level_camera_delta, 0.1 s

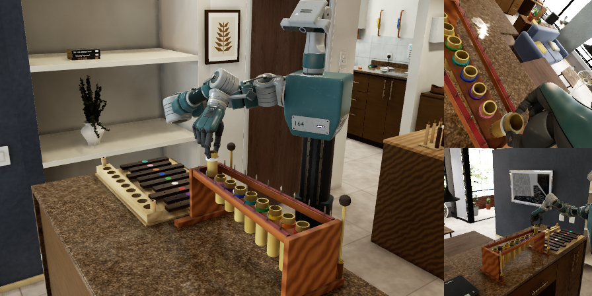R -26 425 1224, 0 100 1, -47 1 -88, 15, tips 15 25 124, 15 67 125, 7 45 63, -10 42 56, -22 41 51. Base. Camera 663, 0 32 95, 100 -1 0

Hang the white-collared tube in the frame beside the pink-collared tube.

R499507500500500500485t501512497i502488497m500500500r500500500l501499501 B500500500
